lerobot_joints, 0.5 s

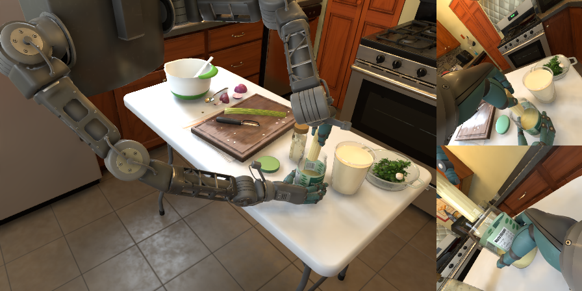R joints 35 -7 -70 41 52 19 70, 571 230 831, 13 98 -13, 99 -13 -1, 85, tips 14 -1 126, 21 100 126, 4 97 126, -13 100 123. L joints 99 16 -120 74 81 -109 151, 585 220 1003, 1 22 -98, 12 -97 -22, 16, tips 19 -31 125, 21 -58 125, 4 -67 127, -13 -56 121. Torso joints 473. Base. Camera 785 -535 1517, -48 64 -60, 80 60 0
{"right_j1.pos": 35.4, "right_j2.pos": -7.5, "right_j3.pos": -69.8, "right_j4.pos": 40.7, "right_j5.pos": 51.6, "right_j6.pos": 19.0, "right_j7.pos": 69.8, "right_grip.pos": 88, "right_thumb_x.pos": 14.2, "right_thumb_y.pos": -1.4, "right_thumb_z.pos": 125.6, "right_index_x.pos": 21.4, "right_index_y.pos": 100.1, "right_index_z.pos": 126.0, "right_middle_x.pos": 4.0, "right_middle_y.pos": 96.7, "right_middle_z.pos": 126.3, "right_ring_x.pos": -12.5, "right_ring_y.pos": 99.9, "right_ring_z.pos": 122.7, "left_j1.pos": 99.0, "left_j2.pos": 16.2, "left_j3.pos": -119.9, "left_j4.pos": 74.2, "left_j5.pos": 81.1, "left_j6.pos": -109.4, "left_j7.pos": 150.8, "left_grip.pos": 17, "left_thumb_x.pos": 19.0, "left_thumb_y.pos": -31.5, "left_thumb_z.pos": 125.3, "left_index_x.pos": 21.0, "left_index_y.pos": -58.2, "left_index_z.pos": 125.2, "left_middle_x.pos": 3.6, "left_middle_y.pos": -66.9, "left_middle_z.pos": 126.6, "left_ring_x.pos": -12.5, "left_ring_y.pos": -55.6, "left_ring_z.pos": 121.4, "t1.pos": 472.6, "forward.pos": 0.0, "left.pos": 0.0, "turn_left.pos": 0.0}

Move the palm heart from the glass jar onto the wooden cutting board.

{"right_j1.pos": 35.3, "right_j2.pos": -7.4, "right_j3.pos": -69.5, "right_j4.pos": 41.0, "right_j5.pos": 51.8, "right_j6.pos": 18.7, "right_j7.pos": 69.5, "right_grip.pos": 100, "right_thumb_x.pos": 15.4, "right_thumb_y.pos": -13.0, "right_thumb_z.pos": 122.7, "right_index_x.pos": 20.8, "right_index_y.pos": 106.8, "right_index_z.pos": 123.9, "right_middle_x.pos": 3.9, "right_middle_y.pos": 106.8, "right_middle_z.pos": 125.3, "right_ring_x.pos": -12.5, "right_ring_y.pos": 107.4, "right_ring_z.pos": 121.6, "left_j1.pos": 113.5, "left_j2.pos": 33.4, "left_j3.pos": -124.3, "left_j4.pos": 109.5, "left_j5.pos": 64.6, "left_j6.pos": -93.9, "left_j7.pos": 136.5, "left_grip.pos": 13, "left_thumb_x.pos": 19.1, "left_thumb_y.pos": -34.0, "left_thumb_z.pos": 124.9, "left_index_x.pos": 20.7, "left_index_y.pos": -57.8, "left_index_z.pos": 125.0, "left_middle_x.pos": 3.7, "left_middle_y.pos": -63.5, "left_middle_z.pos": 125.8, "left_ring_x.pos": -12.4, "left_ring_y.pos": -56.9, "left_ring_z.pos": 121.6, "t1.pos": 472.0, "forward.pos": 0.1, "left.pos": -0.1, "turn_left.pos": 0.0}
